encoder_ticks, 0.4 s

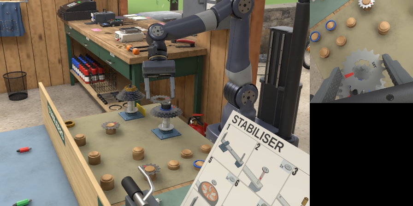R joints 8 12 89 36 73 -86, 475 69 1042, 21 54 -81, 93 -37 -1, 73. Torso joints 403. Base. Camera 987 1044 1457, -42 -83 -37, -89 45 -1
2140,2187,3064,2460,2878,1075,73,403,0,0,2048

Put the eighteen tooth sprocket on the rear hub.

2194,2190,3069,2455,2989,915,59,403,0,0,2048
